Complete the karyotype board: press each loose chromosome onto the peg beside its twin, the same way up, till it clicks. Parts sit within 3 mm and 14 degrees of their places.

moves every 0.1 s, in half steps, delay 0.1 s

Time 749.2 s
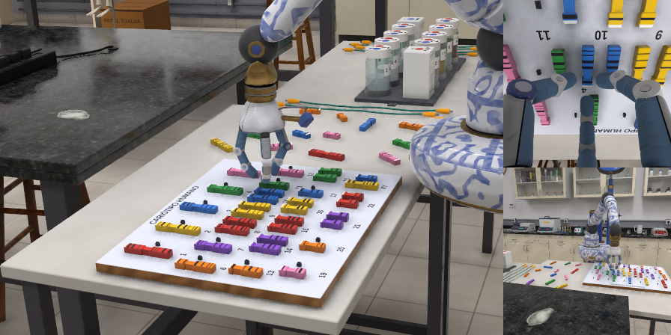C520 R501639631499600500419499441032t500475646i521512646m479512646e563525625

hold
R509500518500504500500
R516500539500508500500
R528500566500516500500
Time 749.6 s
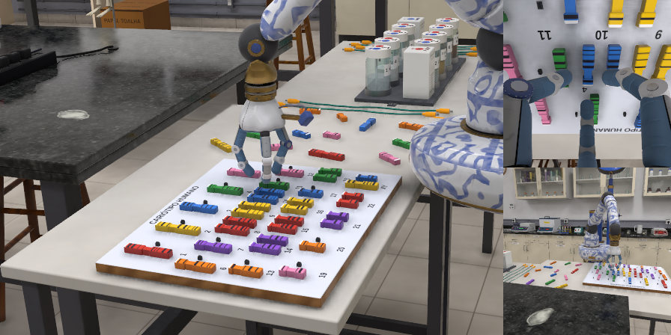C520 R502639633500600500418500443041t500472647i524514647m475514647e564524626

R537498587500520500500
R545498603502524499500
R549498612501526497500
R549500614499526498500e507488542
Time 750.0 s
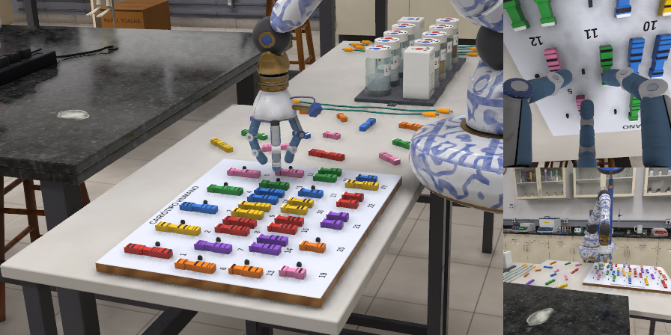C520 R509639649499600500411499454041t500472647i524514647m475514647e566520633

R549500614500526500500
R550500612502528499500
R551500613502528499500
R549500614502526499500
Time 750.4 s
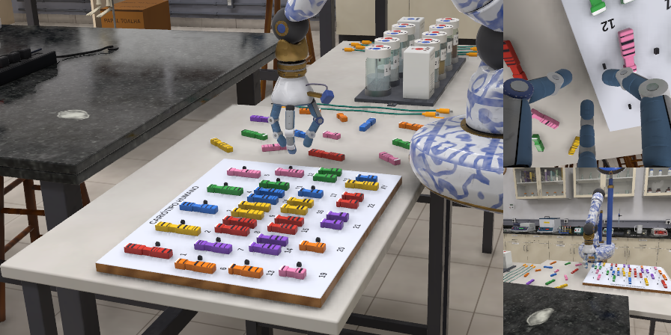C520 R519639672500600500404500472041t500472647i524514647m475514647e567518642

R549500614500526500500
R549500612500526500500
R549500612502526499500e494512549
R549500612501526497500e492516548
